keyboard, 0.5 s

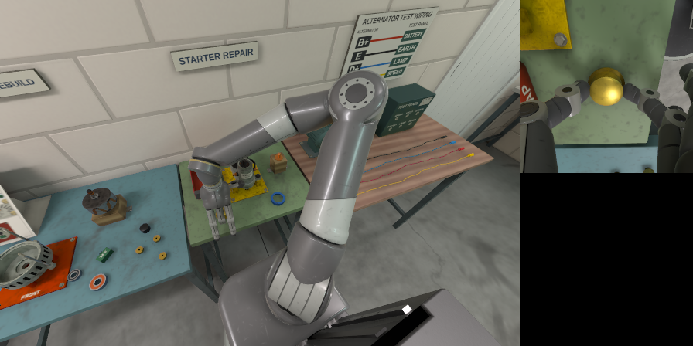R -151 688 386, 0 100 0, 27 0 -96, 38, tips 0 -32 176, 30 95 176, 0 29 178, -30 97 176. Camera 721, 0 76 64, 100 0 0

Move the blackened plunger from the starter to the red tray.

> r27 z14 thumb 0 -7 0 index 0 22 -12 middle 0 7 0 ring 0 18 -11
